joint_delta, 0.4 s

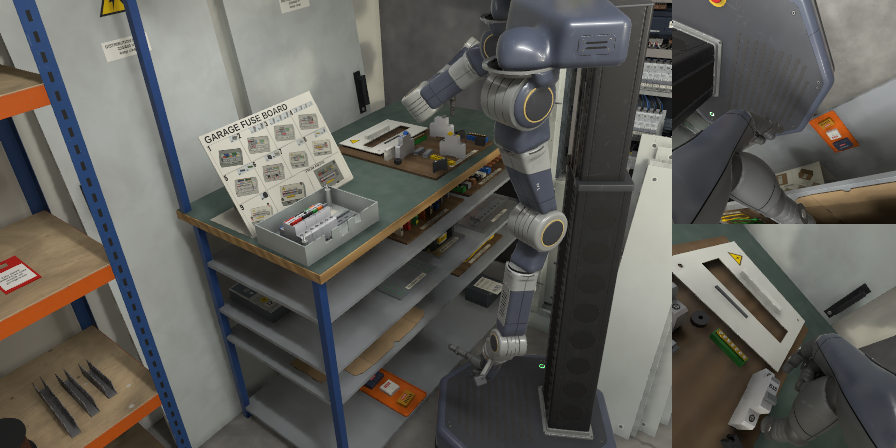R joints 31 54 77 92 -17 -95 -87, 261 -629 965, -4 -9 -100, 91 -42 0, 38, tips 15 10 124, 15 83 126, 7 43 74, -10 40 66, -21 39 59. L joints 37 -10 2 18 70 -37 48, 171 92 513, 72 -58 -38, 49 5 87, 96, tips 15 12 123, 21 -106 124, 4 -106 125, -13 -107 122, -28 -104 102. Torso joints 660. Base. Camera 162 1231 1616, 23 -84 -50, -97 -21 -10

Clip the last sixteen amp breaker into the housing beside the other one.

R487464522481532541488499t500500500i500500500m500500500r500500500l500500500 B500500500
